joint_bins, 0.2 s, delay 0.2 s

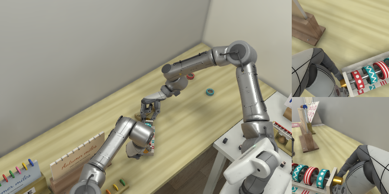R joints 119 69 -142 97 -157 -33 -59, 596 -251 53, -22 54 -81, 87 49 9, 8, tips 16 33 134, 17 65 135, 7 49 67, -11 46 60. L joints 89 34 -71 99 -95 79 -51, 508 -99 54, -28 -58 -77, -67 -45 59, 8, tips 16 -33 134, 17 -67 135, 7 -47 73, -11 -44 64. Torso joints 501. Base. Camera 68 688 1321, 35 -60 -72, -82 -56 7

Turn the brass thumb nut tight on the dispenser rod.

128 128 128 128 128 128 128 0 128 128 128 128 128 128 128 128 128 128 128 128 135 125 124 133 119 133 137 0 128 129 128 128 127 129 128 128 127 128 127 127 128 128 128 128
